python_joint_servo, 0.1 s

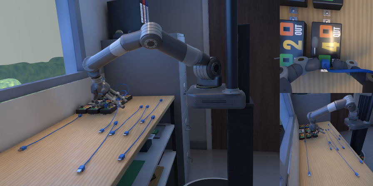R joints -51 57 -58 82 -126 -81 14, 655 100 41, -5 -29 -95, -100 -2 6, 23, tips 0 -24 158, 30 124 157, 0 22 160, -30 123 159. Torso joints 710. Base. Camera -11 1330 378, 33 -92 -19, -94 -32 -9
arm.servo_j([-0.891, 1.000, -1.013, 1.437, -2.191, -1.408, 0.251])
arm.gripper.move(0.023)
arm.move_thumb(0.000, -0.024, 0.158)
arm.move_index(0.030, 0.124, 0.157)
arm.move_middle(0.000, 0.022, 0.160)
arm.move_ring(-0.030, 0.123, 0.159)
torso.move(0.710)
base.move(0.000, 0.000, 0.000)

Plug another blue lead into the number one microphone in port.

arm.servo_j([-0.769, 0.918, -0.923, 1.461, -2.075, -1.424, 0.141])
arm.move_middle(0.000, 0.023, 0.161)
arm.move_ring(-0.030, 0.125, 0.156)
